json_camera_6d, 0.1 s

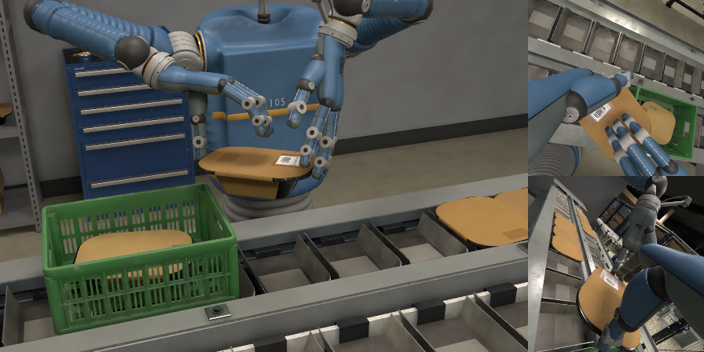R -75 -87 1550, 37 92 9, 89 -33 -31, 151, tips 22 -14 197, 37 163 200, 7 163 200, -22 163 194. L 24 -138 1489, -82 50 28, -44 -87 23, 61, tips 113 -139 138, 56 -213 171, 11 -239 169, -37 -225 162. Camera 876, -3 -92 -39
{"right": {"position": [-0.075, -0.087, 1.550], "rotation": [0.261, -0.195, 0.945, 0.892, -0.326, -0.314], "gripper": 0.151, "thumb": [0.022, -0.014, 0.197], "index": [0.037, 0.163, 0.200], "middle": [0.007, 0.163, 0.200], "ring": [-0.022, 0.163, 0.194]}, "left": {"position": [0.024, -0.138, 1.489], "rotation": [-0.357, -0.067, -0.932, -0.444, -0.865, 0.233], "gripper": 0.061, "thumb": [0.113, -0.139, 0.138], "index": [0.056, -0.213, 0.171], "middle": [0.011, -0.239, 0.169], "ring": [-0.037, -0.225, 0.162]}}

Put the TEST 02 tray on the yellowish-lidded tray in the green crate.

{"right": {"position": [-0.124, -0.074, 1.514], "rotation": [0.230, -0.185, 0.955, 0.892, -0.352, -0.283], "gripper": 0.134, "thumb": [0.022, 0.013, 0.202], "index": [0.037, 0.163, 0.200], "middle": [0.007, 0.162, 0.200], "ring": [-0.022, 0.163, 0.194]}, "left": {"position": [-0.030, -0.146, 1.480], "rotation": [-0.191, -0.094, -0.977, -0.389, -0.907, 0.163], "gripper": 0.046, "thumb": [0.113, -0.140, 0.138], "index": [0.057, -0.218, 0.165], "middle": [0.012, -0.222, 0.184], "ring": [-0.037, -0.218, 0.169]}}
